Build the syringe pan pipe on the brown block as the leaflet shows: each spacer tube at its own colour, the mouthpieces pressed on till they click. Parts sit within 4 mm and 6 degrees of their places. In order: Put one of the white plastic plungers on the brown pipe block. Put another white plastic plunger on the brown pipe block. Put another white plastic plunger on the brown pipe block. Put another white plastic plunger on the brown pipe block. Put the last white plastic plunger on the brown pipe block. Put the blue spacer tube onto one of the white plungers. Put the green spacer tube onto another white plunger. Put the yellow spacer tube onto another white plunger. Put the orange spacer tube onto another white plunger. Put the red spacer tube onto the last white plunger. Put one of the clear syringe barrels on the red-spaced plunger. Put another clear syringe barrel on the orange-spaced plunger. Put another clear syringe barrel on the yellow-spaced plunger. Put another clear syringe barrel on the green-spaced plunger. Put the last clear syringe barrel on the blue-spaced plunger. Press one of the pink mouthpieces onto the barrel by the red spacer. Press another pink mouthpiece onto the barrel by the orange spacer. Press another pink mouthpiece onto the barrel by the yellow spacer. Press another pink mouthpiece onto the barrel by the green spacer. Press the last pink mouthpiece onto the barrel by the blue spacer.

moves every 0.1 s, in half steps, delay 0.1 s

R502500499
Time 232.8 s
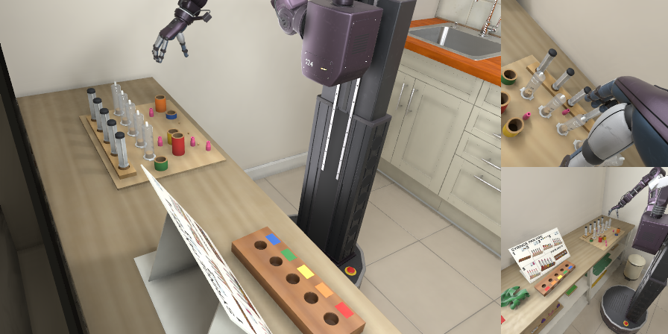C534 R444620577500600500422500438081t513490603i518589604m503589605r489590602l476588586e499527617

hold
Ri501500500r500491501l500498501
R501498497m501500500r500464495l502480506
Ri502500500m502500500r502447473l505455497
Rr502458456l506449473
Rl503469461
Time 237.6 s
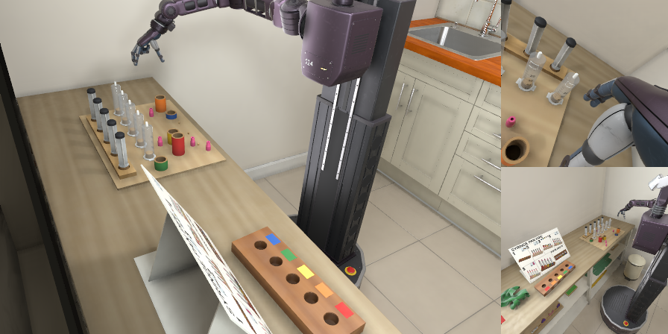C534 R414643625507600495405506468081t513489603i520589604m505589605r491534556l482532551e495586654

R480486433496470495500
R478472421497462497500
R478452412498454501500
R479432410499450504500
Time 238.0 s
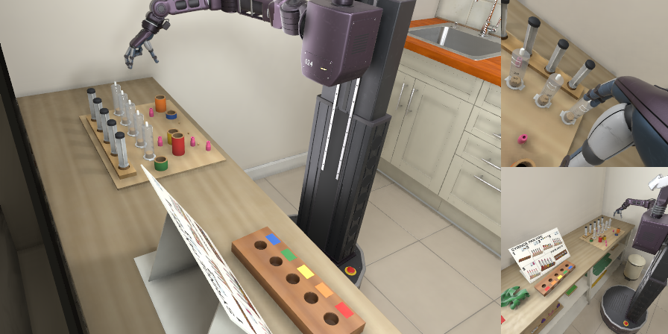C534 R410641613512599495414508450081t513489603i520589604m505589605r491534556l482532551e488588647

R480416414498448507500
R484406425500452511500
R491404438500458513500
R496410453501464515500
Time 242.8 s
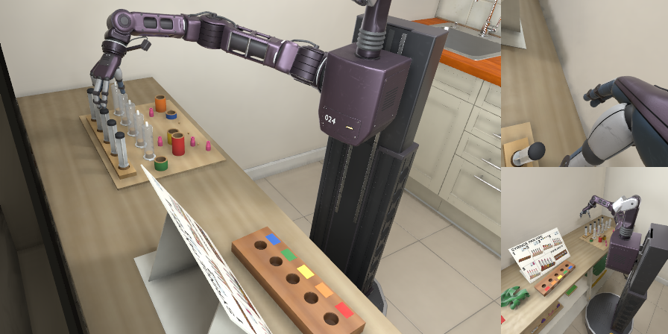C534 R412628512500600500467500406081t513489603i520589604m505589605r491534556l482532551e477593562

R502512493t500512501i500485501m500488500
R503524490t500514501i500487500m500488500
R503542490t500512500i500489500m500488500
R502554493t500512500i500495500m500488500
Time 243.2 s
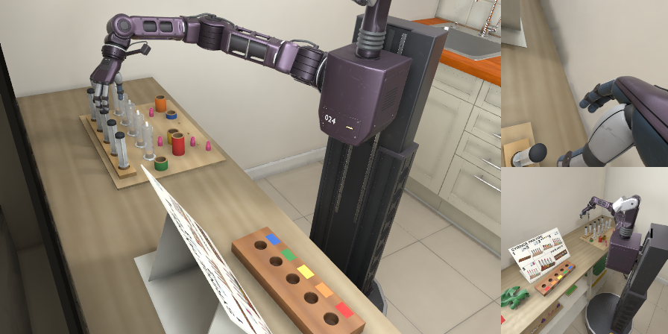C534 R412631510500600500467500406060t513503605i520573605m505577605r491534556l482532551e477594561

R501556497t500505500i500495500m500493500
R502548499t500504500i500496500m500495500
R502536499t500503500i500498500m500498500l500500499
R504522499t501518497i499492499m500492498r500500498l500500498
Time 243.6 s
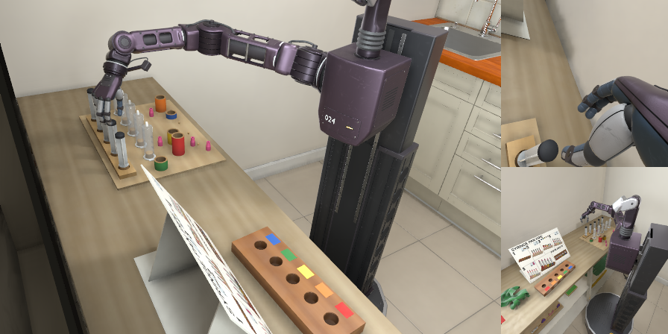C534 R412642510500600500467500406043t513511605i520567605m505567605r491534556l482532550e476598562

R504508499501500502500t500502500i500498500m500498500r500500499l500501500
Ri501500500m500501500l500500501
Ri501503500m500503501r500500501l500500501
hold
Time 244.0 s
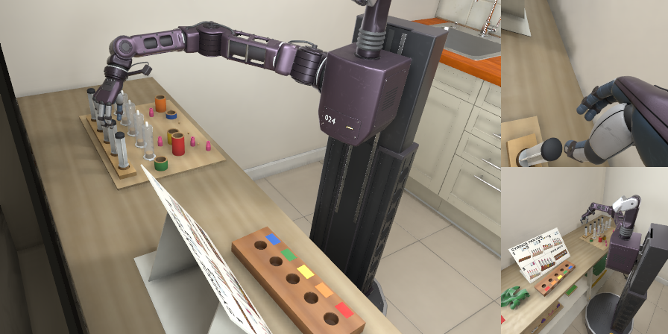C534 R412644510500600500467500406038t513514605i520565605m505565605r492533555l482533550e476599562

hold
R504504505
R508510512t500502500i500498500m500498500
R510514516t500506499i499498500r500500499
R510518516t500501500i500498500r500501500
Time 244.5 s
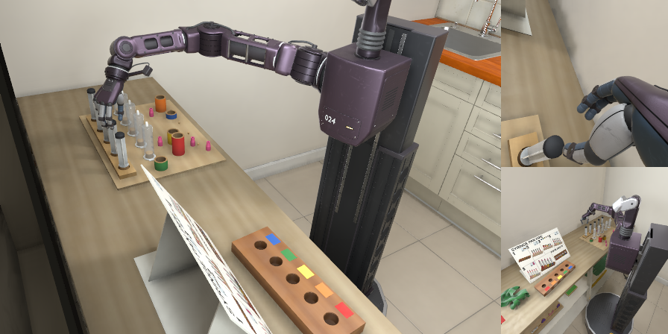C534 R412646511500600500467500405037t513515605i520564605m505564605r492533556l482533550e477600564

R508526512
R506534506
R503536503
R503534501t500503500i500497500m500496500
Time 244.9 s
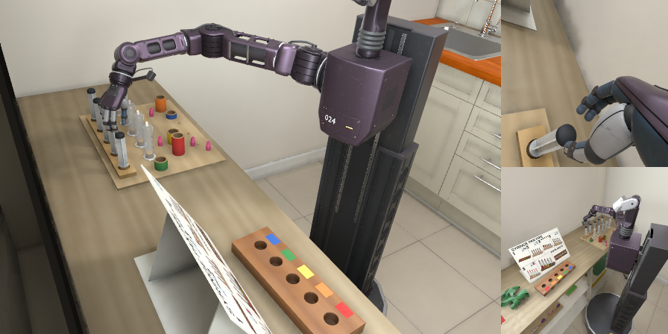C534 R413651514500600500467500406035t513516605i520563605m505563605r492534556l482533550e478602566

R502526499t500505500i500496500m500495500
R502516499t500505500i500496500m500495500r500499500
Rt500505500i500496500m500495500
Rt500505500i500496500m500495500
